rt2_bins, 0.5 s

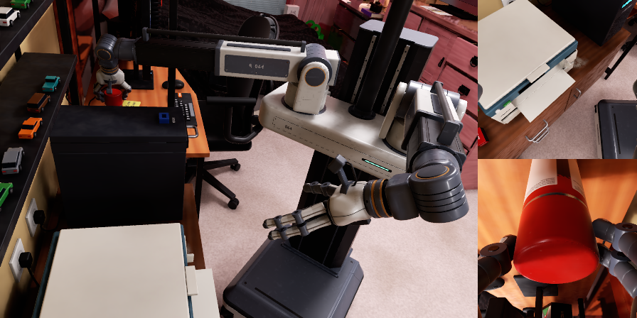R 282 -823 162, -27 -30 -92, 74 -68 0, 58, tips 0 -39 145, 12 35 146, -12 35 146. L 606 48 382, 0 -79 -61, -100 1 -1, 126, tips 0 75 145, 12 -74 147, -12 -74 147. Camera 1106 187 832, -72 -38 -58, -55 83 13

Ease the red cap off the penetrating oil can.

0 128 128 145 128 128 128 168 128 128 128 128 128 128 128 128 128 128 128 128 128 128 128 0 128 128 128 128 128 128 128 128 128
